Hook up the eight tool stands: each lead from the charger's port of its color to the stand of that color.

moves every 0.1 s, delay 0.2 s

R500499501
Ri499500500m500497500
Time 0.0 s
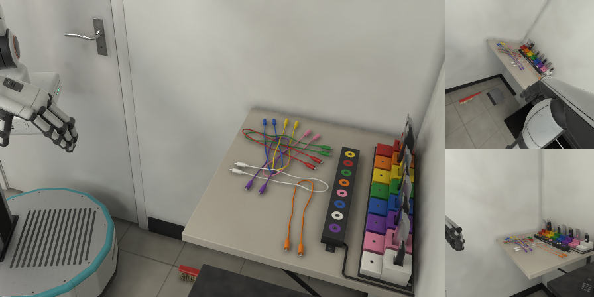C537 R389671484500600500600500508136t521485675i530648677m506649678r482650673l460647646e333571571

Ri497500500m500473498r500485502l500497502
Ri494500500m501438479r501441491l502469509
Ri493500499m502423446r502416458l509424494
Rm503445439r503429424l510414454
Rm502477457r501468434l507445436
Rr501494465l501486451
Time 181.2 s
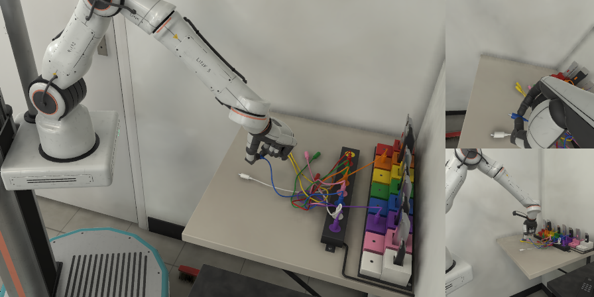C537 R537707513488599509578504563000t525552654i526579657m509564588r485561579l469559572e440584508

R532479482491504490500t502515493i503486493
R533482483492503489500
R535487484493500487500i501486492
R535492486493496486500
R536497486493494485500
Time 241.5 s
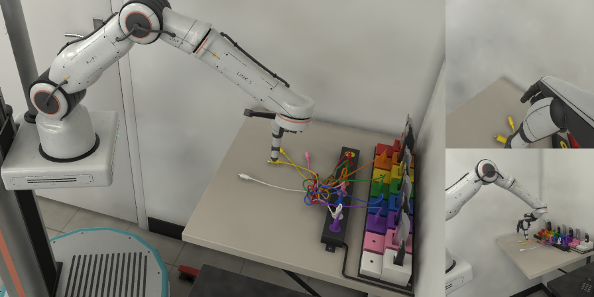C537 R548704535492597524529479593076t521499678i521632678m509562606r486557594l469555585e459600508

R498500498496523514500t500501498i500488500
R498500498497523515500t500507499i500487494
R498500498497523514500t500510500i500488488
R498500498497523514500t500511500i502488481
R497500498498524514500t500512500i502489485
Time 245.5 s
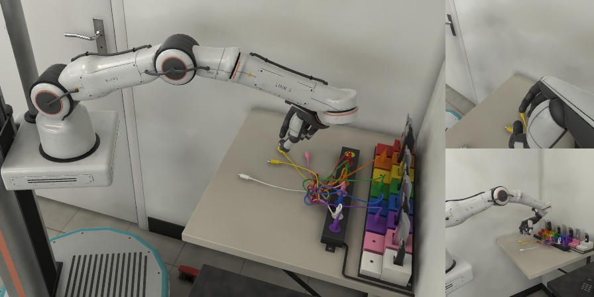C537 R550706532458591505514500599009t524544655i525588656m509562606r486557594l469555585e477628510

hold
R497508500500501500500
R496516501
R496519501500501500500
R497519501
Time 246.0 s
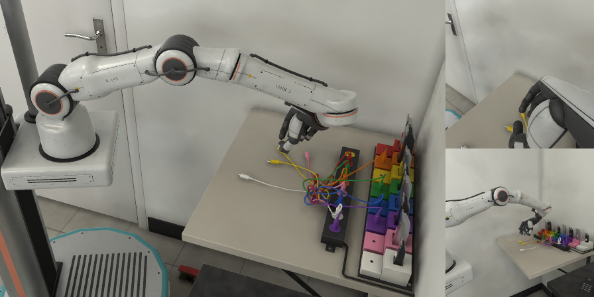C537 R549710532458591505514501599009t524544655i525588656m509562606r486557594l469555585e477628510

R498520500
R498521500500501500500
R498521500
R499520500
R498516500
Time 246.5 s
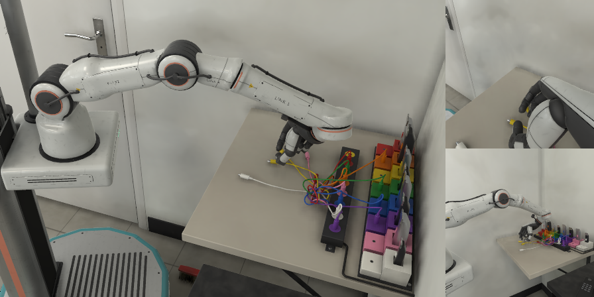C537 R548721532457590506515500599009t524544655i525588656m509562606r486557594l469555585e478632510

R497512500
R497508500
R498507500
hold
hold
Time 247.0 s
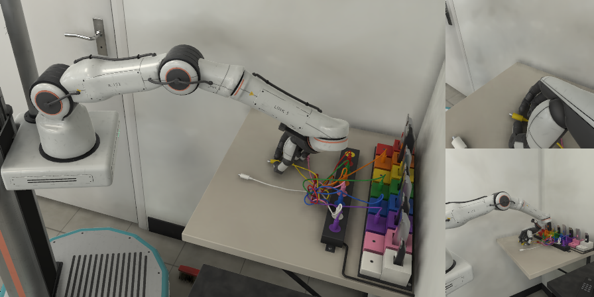C537 R548728532458590506515500599009t525545654i525588656m509562606r486557594l469555585e479634510

R499502500t499502500i500498500
R499503500t499504500i500496500
hold
R498503500500500499500t499503501i500496501
Rt499502501i500496501
Ri500496501
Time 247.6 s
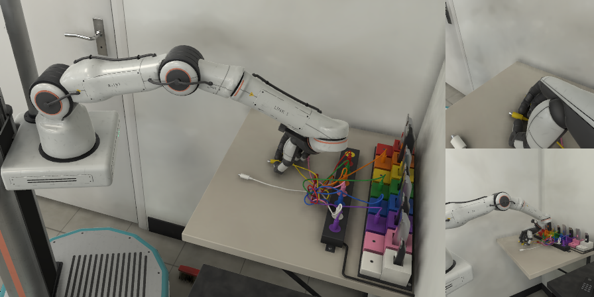C537 R548728532459591506516501599004t526548654i525584656m509562606r486557594l469555585e479634510

R498503500500500501500t499503500i501496500
Rt499503500i501496500
Rt499504500i500499500
Rt499503498i500496498m500500498r500500499l501500499
Rt500508496i501492495m500499495r500500496l501501496
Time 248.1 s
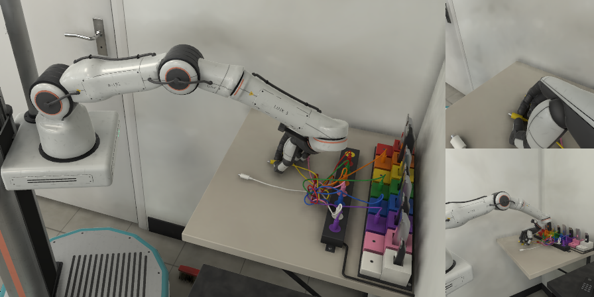C537 R548728532459591506516501599000t526550654i526580656m509562606r486557594l469555585e479634510

R498502501501500501500t500513494i502487493
Rm500500495r500500496l501501496
Rm500500495r500500496l501501496
R498502500500500500500i502488494r500501496
Rt501513495m500500496r500501496l501501497
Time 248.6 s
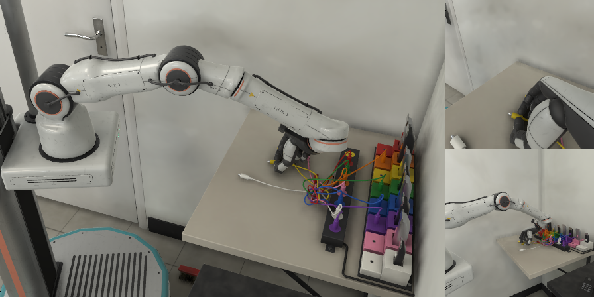C537 R548728532458591506516500599000t526552653i526578655m509561598r486557587l470557579e479635510

Rm500500496r500501496l500501497
hold
Rm500500496r500501496l500501497
R498501500
R498498500500500500500m500501497r500502497l500501498
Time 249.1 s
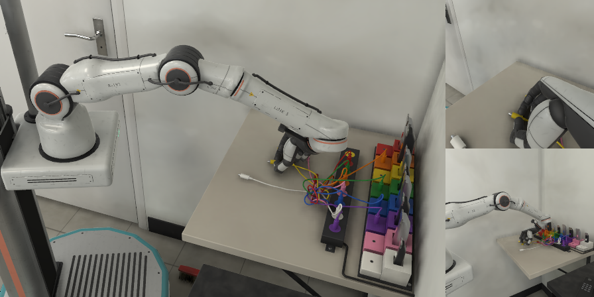C537 R548728532458591506516501599000t526552653i526578655m509561593r486558583l469558575e479634510

R499493500500501500500
R499485501500500499500t501511495i502489495m500502498r499502499l500501499
R500478502499499498500t500506497i501493497m500502498r499502499
R502473505497498496500t500504498i501495498
R505470508496498493500
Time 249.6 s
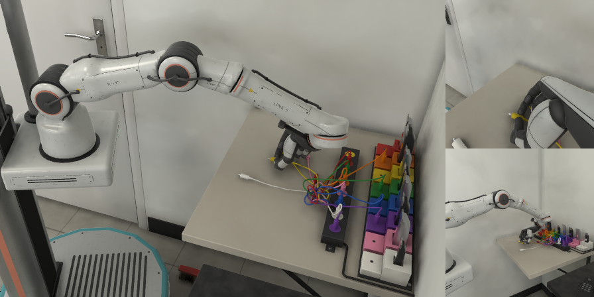C537 R548723533460591506516501599000t525552654i526579656m509563589r486560580l469560572e477630510

R512470510495500490500t500506498i501493497
R517472509494503487500t501505498i501495497
R523477507493506485500t501506498i501494497m500500501
R527481505493508484500t501508497i501493496
R529487504494509484500t501509496i502492496
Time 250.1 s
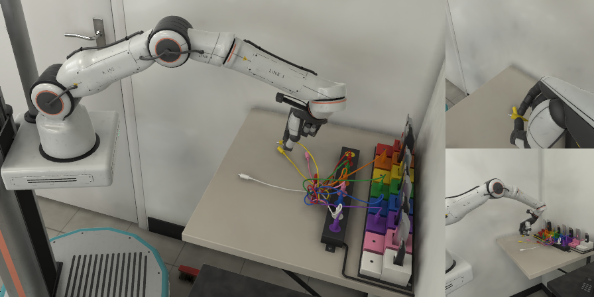C537 R559708537481598496521509597000t525551654i526578656m509564589r486561579l469560572e471614515

R530490503494509483500t501510495i502490495
R530493502493509482500t501512495i502489494
R530494501493509482500t501513494i502488493
R529495501493508482500
R529496501493508482500t502514493i503486493
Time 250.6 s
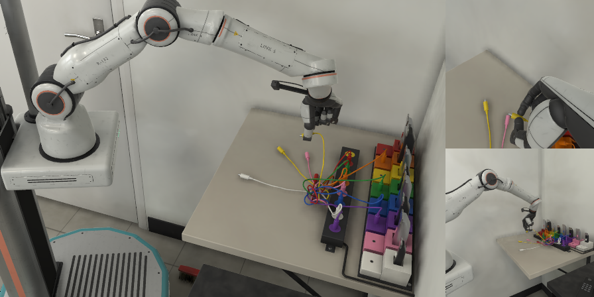C537 R575704538506599486539511592000t525552654i526578656m509564589r486561579l469560572e465605519

R527496502493508482500
R526496501493508482500
R525497501493508482500
R524499500493508483500
R521501500493508483500
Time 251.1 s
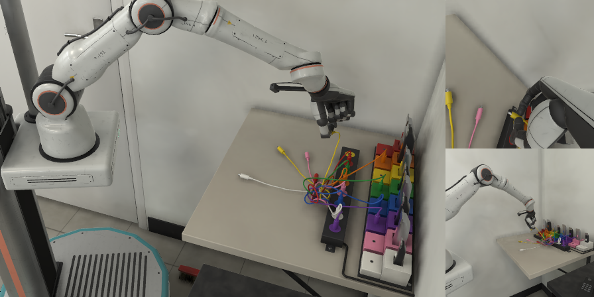C537 R592702537532590472555507583000t526552654i528578657m509564589r486561579l469560572e461600524

R519503499493508484500
R516504499493508485500
R514505499494507486500
R512509497493508486500
R512512495492510485500
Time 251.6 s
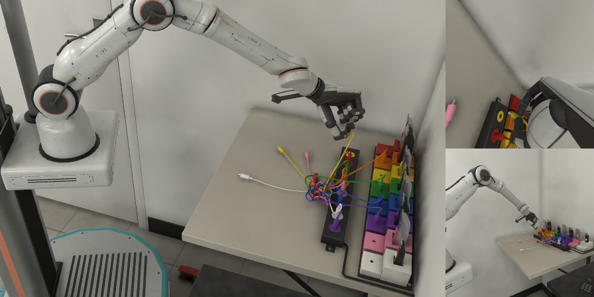C537 R603703536549575456567499574000t526552654i528578657m509564589r486561579l469560572e462601529

R509514495492509488500
R505513496494506491500
R501511497496503494500
R499508499498501497500
R499504499
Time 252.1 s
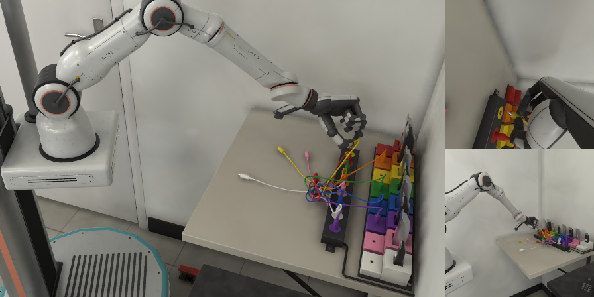C537 R608709533556560442575493565000t526552654i528578657m509564589r486561579l469560572e466607534

R499500499
hold
hold
hold
hold
Rt503515493
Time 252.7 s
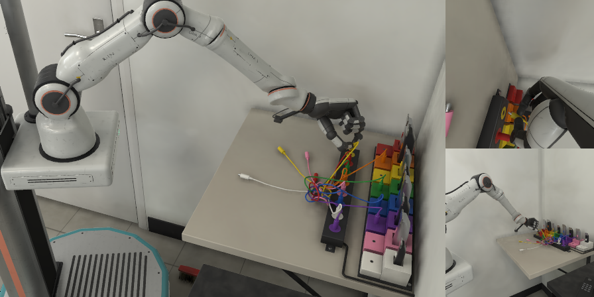C537 R608710533556559442576493565000t525552654i528578657m509564589r486561579l469560572e466608534

R499500499
R499502498
R499505497500500499500
R499506497
R499505499
R499502500
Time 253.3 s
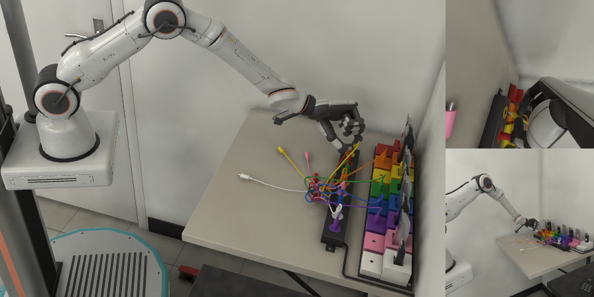C537 R608712532556558442575492565000t526552654i528578657m509564589r486561579l469560572e467609534

R498501500i501487492
Rt503510495i500491495m500500499
R498500501t502507497i499494497r500501499
R497501503i500495497
R496502505t502507497
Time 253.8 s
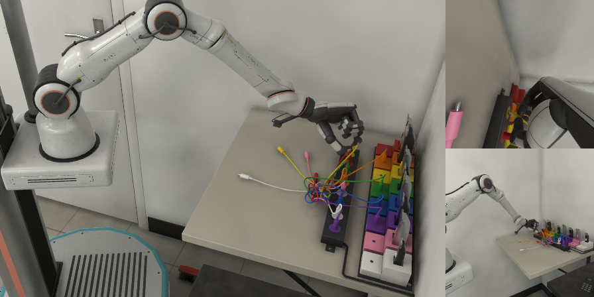C537 R607713533556558442575492565000t526551655i526578657m509564588r486561579l469560572e467609534

R496502506t502508496i501494496m500500501
R496502505t502510496i501492496
R498501503t502512495i502491495
Rt502513494i502489494
Rt502515492i502488493
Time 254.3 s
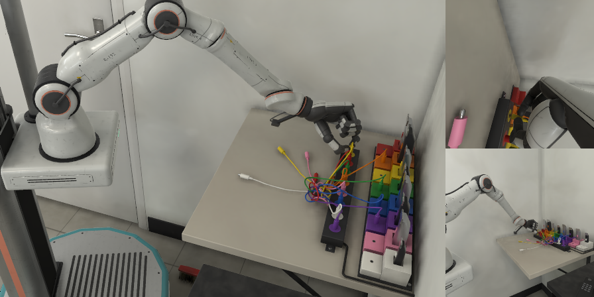C537 R606714535556558442576492565000t526551655i526578657m509564589r486562579l469560572e467609535

R499500500i503487493
hold
hold
hold
hold
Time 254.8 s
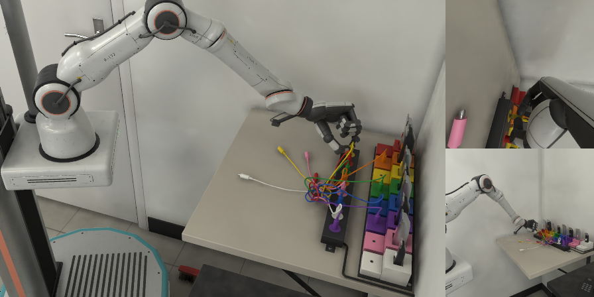C537 R606714535556558442575492565000t526551655i528578657m509564589r486562579l469560572e467609535

hold
hold
hold
hold
R499501500499500500500t504519490i502483490r500500501
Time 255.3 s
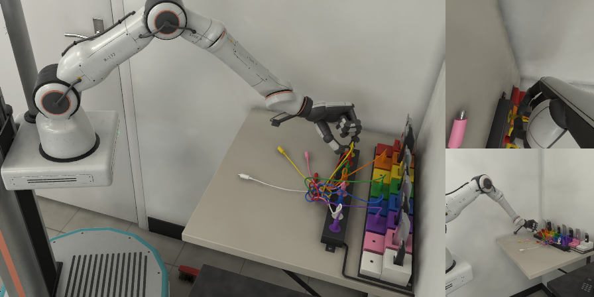C537 R606714535556558442575492565000t526552655i528578657m509564589r486562579l469560572e467609535

R499501501498500500500t505527484i504475483l501499501
R499501501497500501500t505529482i505474482
R499502501t505531482i506473482
R499504501500500499500t505531481r499500499l500500499
R498505500501500498500i506473481
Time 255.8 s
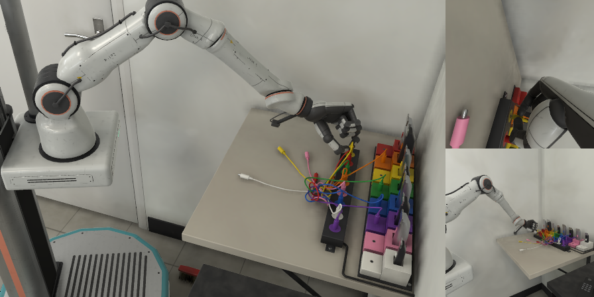C537 R606714535556557440576495565000t526552655i526578657m509564589r486561580l469559573e467610536

R498507499501500498500
R498508499502500498500
R498508500502500498500
R498507500501500498500
R498507500502500500500
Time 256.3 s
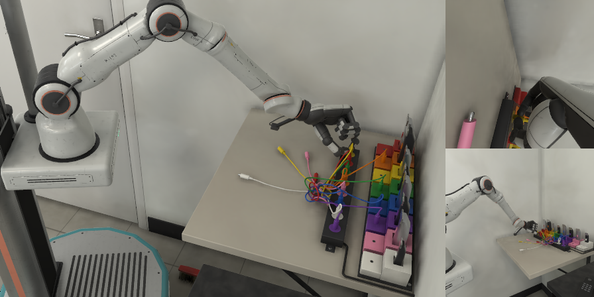C537 R606716535558556441575490565000t526552655i526578657m509564589r485561579l468559572e468611535

R498507499
R498506499501500501500
hold
hold
R499503499500501500500t503516492i503485491
R500500499t500499500i500499500
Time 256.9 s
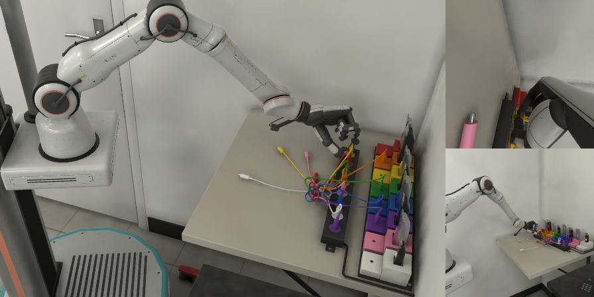C537 R606716535558557443575488565000t525552655i526578657m509564589r485561579l468559572e468611535

Ri500501500
R499499499t500498500i500502500
R497497501500500499500t501498500i500503500
R494494505t500497500i499503500
R489489511t500493500i499509500m500498506r500498505l501498504
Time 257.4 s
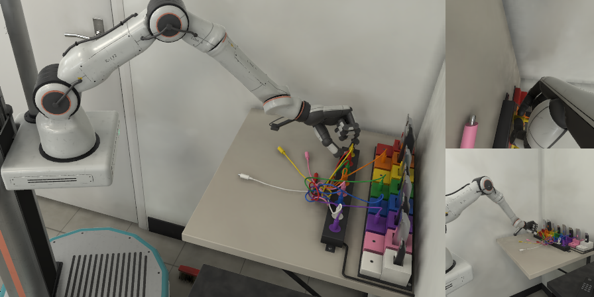C537 R606716535558557442576488564001t525550655i526580657m509564589r485561579l468559572e468611536

R486483515t499490500i499512499m500499508l501498505
R484479515503502500500t499493499m500500508r500497510l501498508
R483477512506505500500m499500509r500499506l501499506
R484478504512511500500m499499507r500500505
R486481496518515499500m500499506r500500503l501500502
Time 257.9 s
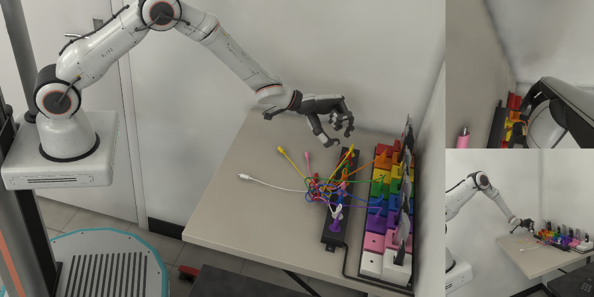C537 R598707543556560443578484560016t524540654i525593656m509562601r485558589l469556581e461603538

R488485491522518499500r500499504l501500502
R490490488523520498500r500500503l501500502
R490494486524522498500r500499502l500500502
R490496485523522498500l500499502
R491496485522522497500
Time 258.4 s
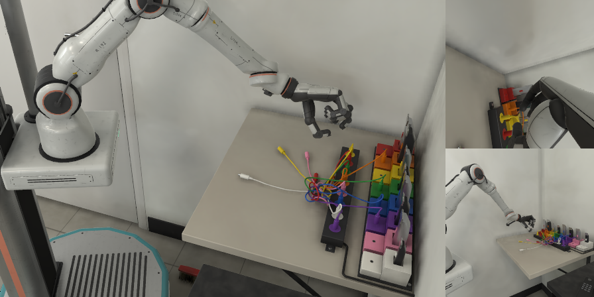C537 R591702538540581457592464517016t524540654i525593656m509562605r486557593l469556584e456596537

R490498485522523497500
R490499485522523497500l501500500
R490499484522523496500
R489500484521523496500
R489500484521523496500
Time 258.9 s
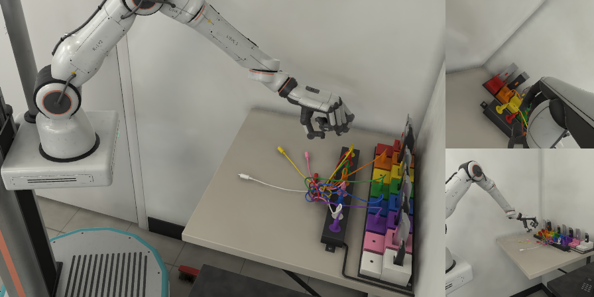C537 R587702532532592477586461468016t524540654i525593656m509562605r486557594l470555585e453594536

R488500485521524496500
R488500485520524497500
R488502485520524497500
R489503486519524497500
R489505487518522497500
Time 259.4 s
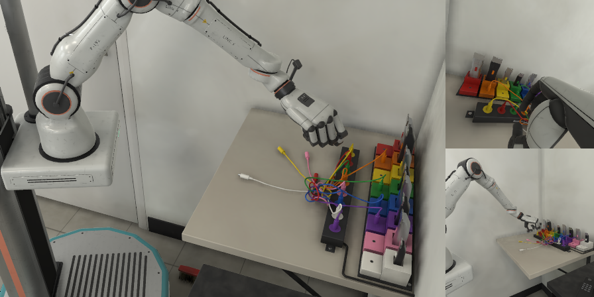C537 R581703526534594500559478422016t524540654i525593656m509562605r486557594l470555585e452592533

R491505490515518498500
R493504492511514499500
R495503494507510499500
hold
R499500499501501500500
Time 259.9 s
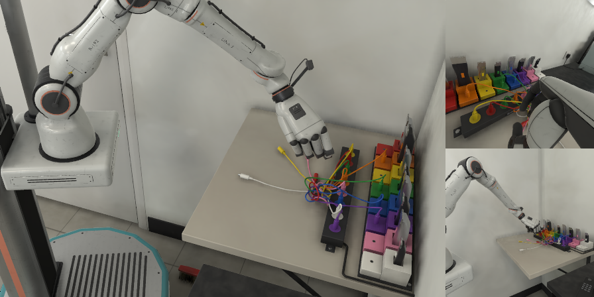C537 R577706521541591512530499405016t524540654i525593656m509562605r486557594l470555585e452592532

hold
hold
R500506501500498500500
R502513502
R502518503499498500500
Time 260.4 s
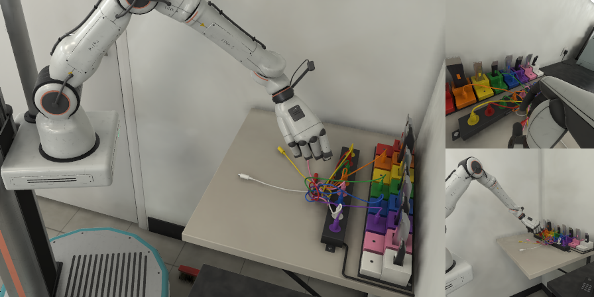C537 R577707522541590513530500405016t524540654i525593656m509562605r486557594l470555585e452592531

R502517504499497500500
R501518503500497500500
R501519500500497500500
R500519499
R499518498
